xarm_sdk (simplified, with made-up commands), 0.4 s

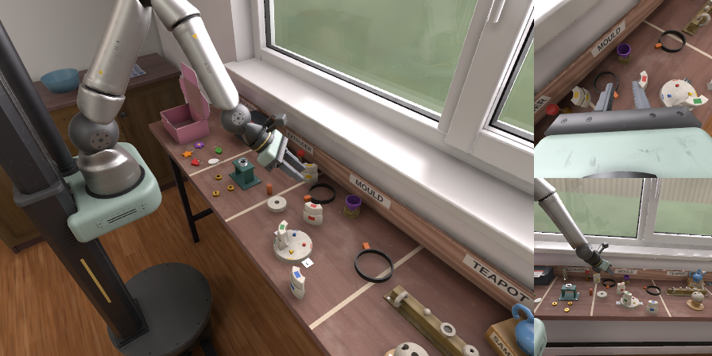R 459 -323 130, 51 -52 -69, -71 -70 0, 34. Base. Camera 19 -872 689, 40 66 -63, 83 -56 -5
arm.set_servo_cartesian([459.0, -322.5, 129.5, -180.0, -46.4, -45.6])
arm.set_gripper_position(259)
base.move(0.0, 0.0, 0.0)

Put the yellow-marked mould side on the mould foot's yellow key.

arm.set_servo_cartesian([531.0, -269.6, 108.3, -180.3, -51.8, -45.3])
base.move(0.0, -0.1, 0.0)
